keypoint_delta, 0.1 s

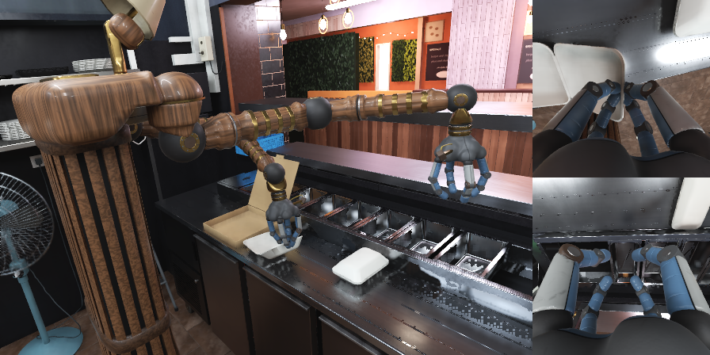R 551 420 952, 5 100 -4, 12 4 99, 60, tips 0 -40 179, 39 0 179, 0 40 179, -40 0 179. L 28 669 1164, 11 98 -17, 97 -15 -21, 5, tips 0 11 179, 12 -2 179, 1 -13 178, -11 0 179. Camera 791, -3 32 95, 100 9 0

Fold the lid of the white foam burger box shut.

R500500500500500496501500505t500500500i501500500m500500500r500500500 L482488530515487468524490465t500490494i484503491m499512492r516500490
